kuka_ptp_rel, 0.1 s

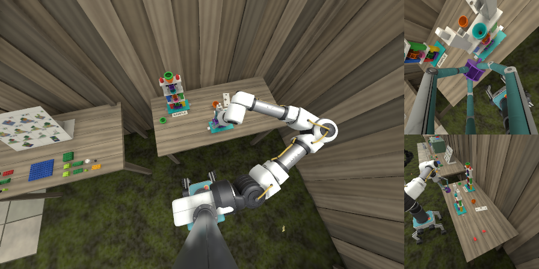R joints 125 67 -104 127 -91 79 51, 476 -205 295, 39 7 -92, -90 -16 -40, 27, tips 0 -14 196, 22 8 198, -21 7 198. Torso joints 283. Base. Camera 112 -22 1082, 35 -8 -93, -23 -97 0

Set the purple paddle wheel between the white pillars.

PTP_REL {A1 1.64, A2 0.79, A3 1.22, A4 -1.39, A5 1.85, A6 2.46, A7 -1.11}
GRIP(12.3)
